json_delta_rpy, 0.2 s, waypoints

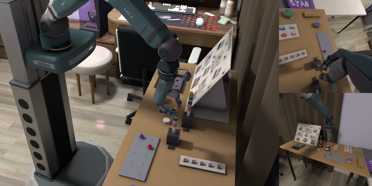R 651 -125 168, 46 38 -80, -62 -50 -60, 14, tips 12 31 124, 24 59 125, 6 61 124. Camera 866 -935 828, -33 74 -58, 91 41 1

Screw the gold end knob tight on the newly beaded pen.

{"arm": {"position": {"x": 1.8, "y": -0.6, "z": -0.4}, "rotation": {"roll": 0.0, "pitch": 0.0, "yaw": 27.7}, "grip": 0.17, "thumb": {"thumb_x": 1.5, "thumb_y": 0.0, "thumb_z": 0.0}, "index": {"index_x": 0.0, "index_y": 2.5, "index_z": 0.5}, "middle": {"middle_x": 0.0, "middle_y": 1.0, "middle_z": 0.0}}}
